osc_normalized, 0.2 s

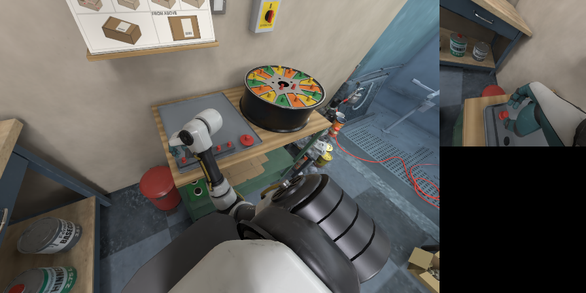R 428 -167 871, 0 0 -100, 81 58 0, 26, tips 15 26 125, 23 67 126, 6 67 126, -10 40 66, -21 39 59. Base. Head -40 49. Camera 93 -52 1371, 44 -42 -79, -63 -77 5

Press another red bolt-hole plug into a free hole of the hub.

[0.000, 0.000, 0.000, 0.000, 0.000, 0.000, 0.46, 0.000, 0.000, 0.000, 0.000, 0.000, 0.000, 0.000, 0.000, 0.000, 0.000, 0.000, 0.000, 0.000, 0.000, 0.000, 0.000, 0.000, 0.000, 0.000, 0.000]
